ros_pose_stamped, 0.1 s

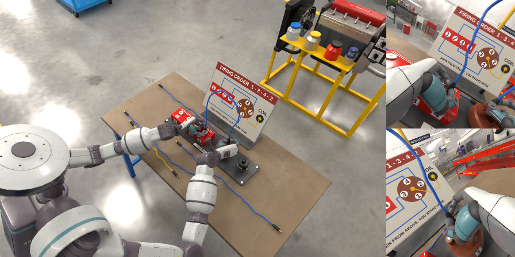R 920 -97 91, 62 57 -54, 68 -74 0, 1, tips 29 42 133, 34 71 135, 8 56 79. L 880 50 80, 51 -70 -50, -81 -58 -2, 1, tips 31 -43 133, 28 -73 135, 9 -56 79. Base. Camera 173 -640 1369, 41 46 -79, 75 -66 0
right_pose: {position: {x: 0.9203, y: -0.0967, z: 0.0914}, orientation: {x: -0.817, y: -0.318, z: -0.448, w: 0.175}}
right_gripper: {position: 0.0009}
right_thumb: {thumb_x: 0.0294, thumb_y: 0.0424, thumb_z: 0.1332}
right_index: {index_x: 0.0335, index_y: 0.0715, index_z: 0.1352}
right_middle: {middle_x: 0.0085, middle_y: 0.0558, middle_z: 0.0786}
left_pose: {position: {x: 0.8798, y: 0.0497, z: 0.0805}, orientation: {x: 0.767, y: -0.400, z: 0.450, w: 0.222}}
left_gripper: {position: 0.0008}
left_thumb: {thumb_x: 0.0307, thumb_y: -0.0434, thumb_z: 0.1327}
left_index: {index_x: 0.0277, index_y: -0.0732, index_z: 0.1349}
left_middle: {middle_x: 0.0086, middle_y: -0.0559, middle_z: 0.0786}
base: {forward: 0.0000, left: 0.0000, turn_left: 0.000}

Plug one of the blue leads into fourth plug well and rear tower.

right_pose: {position: {x: 0.9224, y: -0.0963, z: 0.0893}, orientation: {x: -0.819, y: -0.318, z: -0.445, w: 0.174}}
right_gripper: {position: 0.0000}
right_thumb: {thumb_x: 0.0264, thumb_y: 0.0588, thumb_z: 0.1253}
right_index: {index_x: 0.0301, index_y: 0.0562, index_z: 0.1262}
left_pose: {position: {x: 0.8794, y: 0.0488, z: 0.0763}, orientation: {x: 0.771, y: -0.397, z: 0.444, w: 0.226}}
left_gripper: {position: 0.0000}
left_thumb: {thumb_x: 0.0266, thumb_y: -0.0589, thumb_z: 0.1242}
left_index: {index_x: 0.0302, index_y: -0.0566, index_z: 0.1259}
left_middle: {middle_x: 0.0087, middle_y: -0.0557, middle_z: 0.0787}
base: {forward: 0.0002, left: 0.0001, turn_left: 0.000}
